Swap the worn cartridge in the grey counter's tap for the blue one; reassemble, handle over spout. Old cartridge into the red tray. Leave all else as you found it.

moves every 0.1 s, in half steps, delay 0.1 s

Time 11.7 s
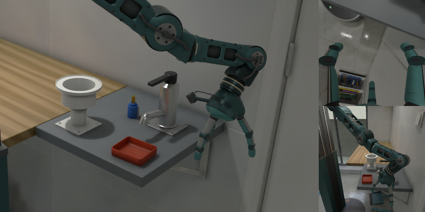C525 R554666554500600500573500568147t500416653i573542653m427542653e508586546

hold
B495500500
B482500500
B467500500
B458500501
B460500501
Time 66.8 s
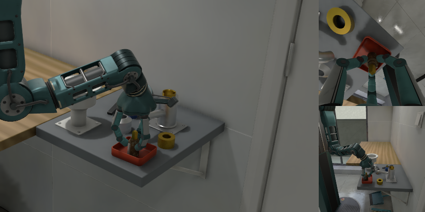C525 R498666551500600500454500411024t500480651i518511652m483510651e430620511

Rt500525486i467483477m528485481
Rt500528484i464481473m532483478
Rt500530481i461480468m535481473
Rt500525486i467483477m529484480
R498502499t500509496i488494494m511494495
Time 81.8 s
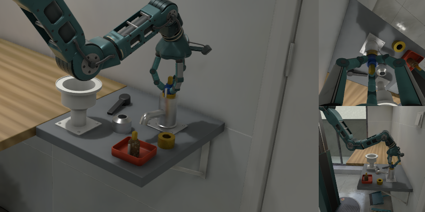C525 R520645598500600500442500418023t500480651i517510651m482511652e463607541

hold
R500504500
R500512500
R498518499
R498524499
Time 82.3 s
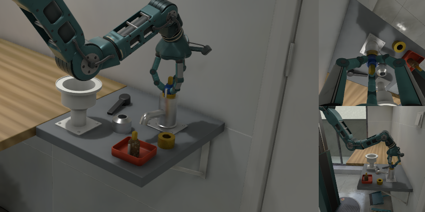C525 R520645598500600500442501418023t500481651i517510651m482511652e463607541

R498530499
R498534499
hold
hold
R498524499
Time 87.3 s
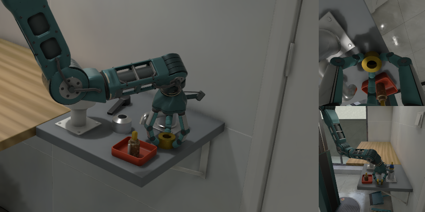C525 R519672569500600500489500401043t500469653i527515653m475514653e458614524

Rt500530484i463479475m537479473
R500498500t500533482i460477471m540477470
R500488500
R500476500500498500500t500531484
R499468502500490500500
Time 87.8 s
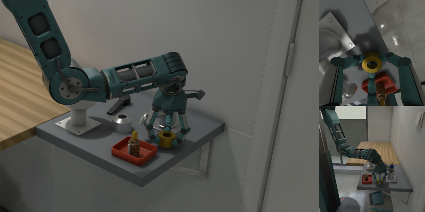C525 R519670569500600500490500401039t500472651i525515652m477513652e458614524

R500460503500480500500
R501442506500472500500
R501426508500468500500
R501416518500468500500
R500410527499466502500
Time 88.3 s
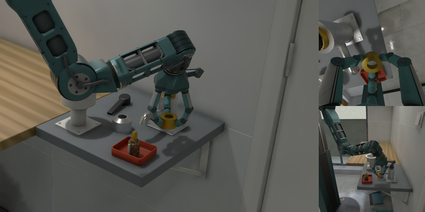C525 R519655571500600500512500401039t500472651i525515652m477513652e462612525

R500410537499466502500
R501416546500466500500
R501424556500466500500
R501432563499466502500
R501446573499470502500
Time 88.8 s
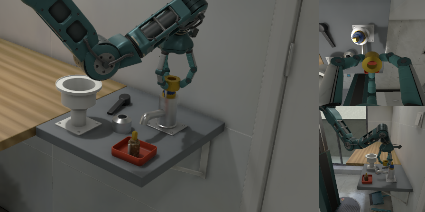C525 R520632583501600500543500410039t500472651i525515652m477513652e474603535

R500464574502472501500
R500490557502472501500
R501512536500472500500
R501518516500478500500
R499512504503486500500
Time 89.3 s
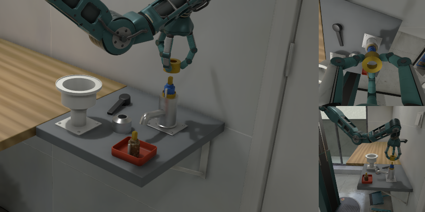C525 R520628598500600499566500425039t500472651i525515652m477513652e481592548

R500506500503492500500
R501502498500498500500
Ri460478471m540478471
hold
Ri460478471m540478471
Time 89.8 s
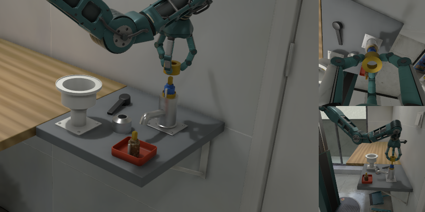C525 R520629598500600500569500428039t500472651i525515651m477513652e481591548

Ri460478471m540479471
R498500499i460478471m540479471
R498502499i460478471m540479471
Ri460478471m540479471
Ri460478471m540479471
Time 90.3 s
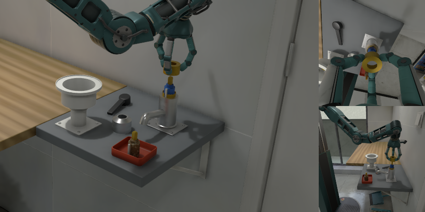C525 R520630598500600500569500428039t500472651i525515651m477514652e481591548

Ri460478471m540479471
Ri460478471m540479471
R500504500i460478471m540479471
R498512499i460478471m540479471
R498524499i460478471m540479471
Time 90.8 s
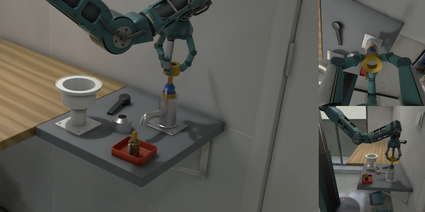C525 R520630598500600500569500428039t500472651i525515651m477514652e481591548

R498530499i460478471m540479471
R500534500i460478471m540479471
R500534500i460478471m540479471
R498532499i460478471m540479471
R500530500i460478471m540479471
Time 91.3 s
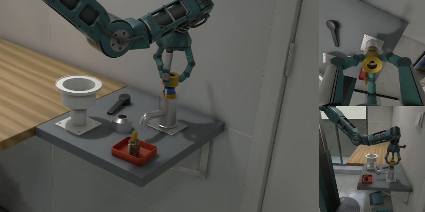C525 R520639598500600500569500428039t500472651i525515651m477514652e480593547

R500524500i460478471m540479471
R500518500i460478471m540479471
R500514500i460478471m540479471
R500512500i460479471m540479471
Ri460479471m540479471
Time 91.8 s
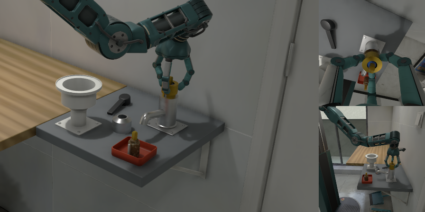C525 R520645598500600500569500428039t500472651i525514651m476514652e479594547

R500502500i460479472m540479471
Ri460479472m540479471
Ri460479472m540479471
Ri460479472m540479471
R500502500500506500500i460479472m541479471
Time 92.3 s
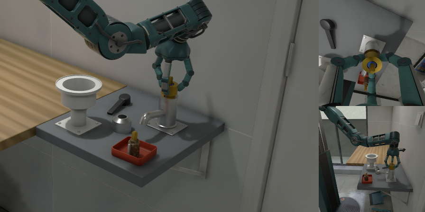C525 R519645598500600500569500428039t500472651i525514651m476514652e479594546

R502502501500520500500i460479472m541480471
R502502501500540500500i460479471m540480471
R502502501500560500500i460479472m541480471
R502502501500576500500i460479472m541480471
R502502501500588500500i460479472m541480471
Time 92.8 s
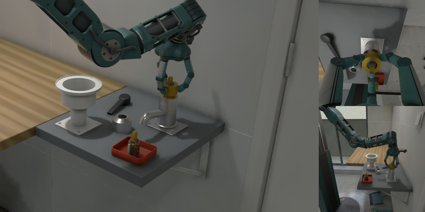C525 R519645598500600500540500408039t500472651i525514651m476514652e475598544

R500502500500594500500i460479472m541480471
R500502500500598500500i460479472m541480471
R500502500498592499500i460479472m541480471
R500502500498584499500i460479472m541480471
R501502498501562498500i460479471m541480471
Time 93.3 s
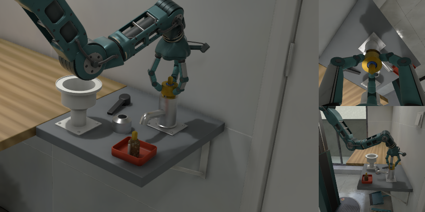C525 R519645598500600500457499410039t500472651i525514651m477514652e465606541

R501502498501528498500i460479471m541480471
Ri460479472m541480471
Ri460479472m541480471
Ri460480472m541480471
R503498500t500516493i477489489m523489489
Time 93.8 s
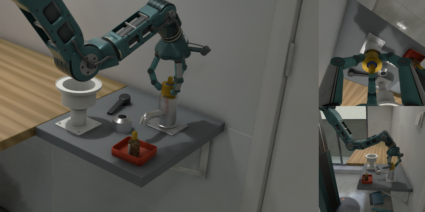C525 R519645598500600500440500420039t500472651i525514651m476514652e462607541

R503492500t500499500i499500500m501500500
R503488500i501500500m499500500
R503490500500500500500t500499500i501500500m499500500
R501494498500482500500t500499500i501501500m500500499
R500498500500446500500t500497500i502501500m500500499
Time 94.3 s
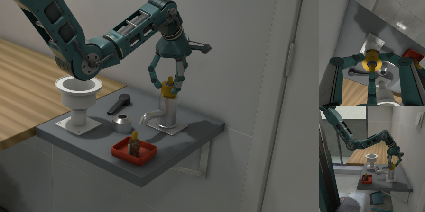C525 R520644598500600500441500419045t500470651i527516652m473516653e463607541

R491500489500440500500t500490500i507504500m492505499
R475500470502468501500t500483501i512507501m484509500
R464502454t500481501i515509501m483510501
R458500449t500479499i516509500m484509500
R475500460497500500500t500481498i516509499m485508500
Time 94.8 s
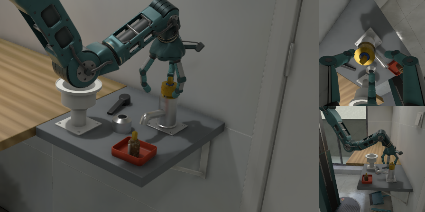C525 R515644592500600501469501405085t500443652i541523653m458524653e462609537

R511502481t500482498i516509500m485509500
R537502490
R546500484
R536500472t500506502
R518500461t500510502
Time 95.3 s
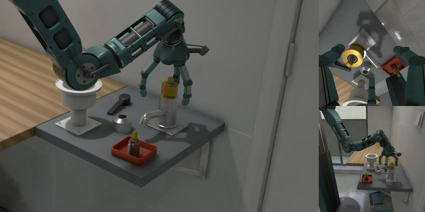C525 R519644585500600500469500405126t500421650i558534653m441534653e463610534

R498500459
R481500459t500507501
R465500467
R450500481t500508502
R443502503t500505501
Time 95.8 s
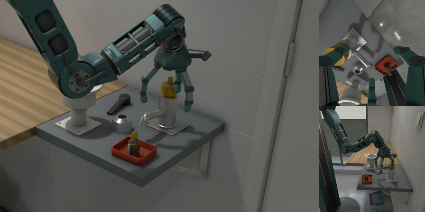C525 R518643575501600500467500406119t500432652i558534653m441534653e460612529

R445502524
R461502541t500497500
R482502549t500494499
R505502548t500492499
R524502545t500489499
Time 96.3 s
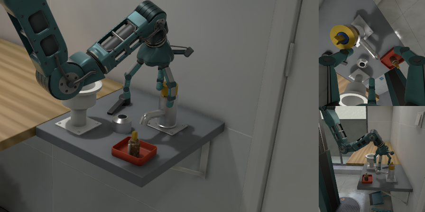C525 R507644582500600499469499405113t500441653i558534653m441534653e454614529

R541500535t500487499
R555500520t500488498
R556500499
R545500479
R528498466t500503501
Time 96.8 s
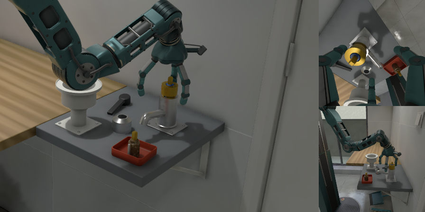C525 R518644587500600499470499405123t500426651i559534653m441534653e462610534

R510498460t500505501
R492500460t500505501
R478502462t500507501
R461502472t500508501
R447500484t500508501
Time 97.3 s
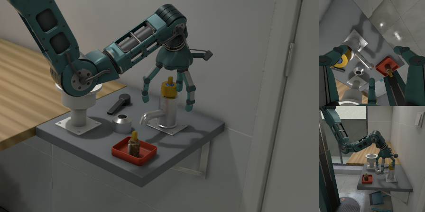C525 R520644576501600500468500405121t500429652i559534653m441534653e461611530

R441502506t500505501
R447502528
R464502543t500497500
R487502548t500494500
R510502547t500492499
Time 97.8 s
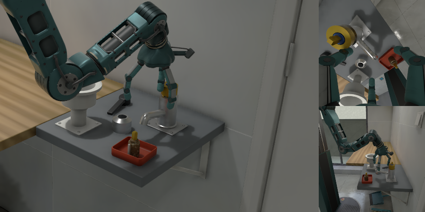C525 R508644580500600500469500405113t500440653i559534653m441534653e454614528

R528502543t500489499
R544502532t500488498
R557500514t500490498
R555500493
R543500475
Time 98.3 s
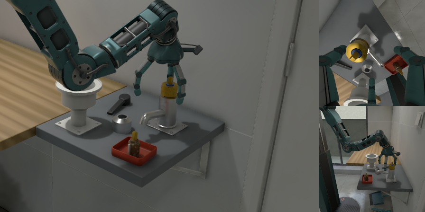C525 R516644588500600499470499405122t500427651i559534653m441534653e460610534

R523498465t500502501
R505496459t500503501
R489500460t500505501
R474502464t500507501
R460502473t500509502
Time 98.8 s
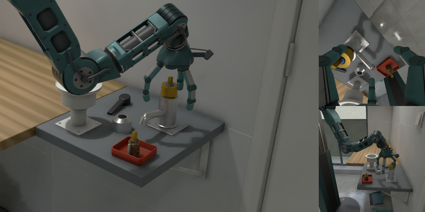C525 R521644578501600500468500405124t500425651i559534653m441534653e462611531

R447502488t500508502
R440504511t500506501
R446504533
R467502545t500497499
R491502550t500494499
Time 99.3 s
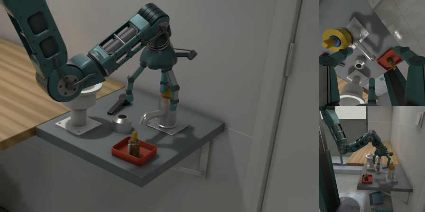C525 R509644578501600500468500405114t500440653i559534653m441534653e454614527

R513502547t500491499
R532502541t500488499
R546500529t500487499
R557500510t500490499
R548500508t500497499
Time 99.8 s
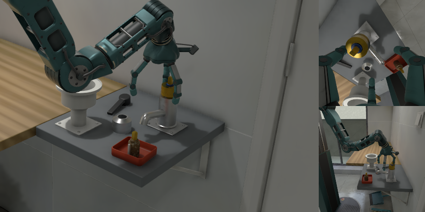C525 R513644588500600499470499404122t500428652i559534653m441534653e459611533

R528498526
R511498543t500503501
R503498550t500505501
R502500541
R505500521
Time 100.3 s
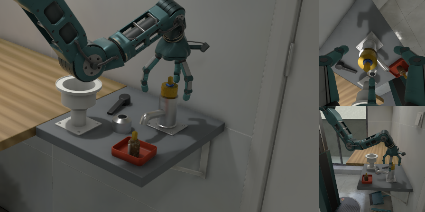C525 R519644596500600499469499405120t500430652i559534653m441534653e465606539

hold
hold
hold
hold
hold
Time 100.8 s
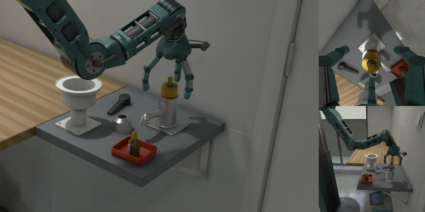C525 R520644598500600500469500405119t500431652i559534653m441534653e466606541

R499500502
R499500502
hold
hold
R483500480
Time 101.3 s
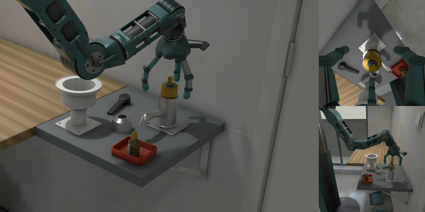C525 R520644598500600500469500405119t500431652i559534653m441534653e466606541

R466502458
R459502450
R464500454
R496500475
R529500494
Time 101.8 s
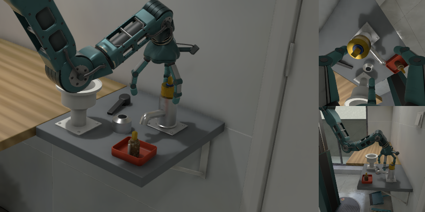C525 R512644588500600500469500405120t500430652i559534653m441534653e458611534

R547502490
R545502476t500504501
R528500461t500505501
R510498453t500506501
R489500455t500507501
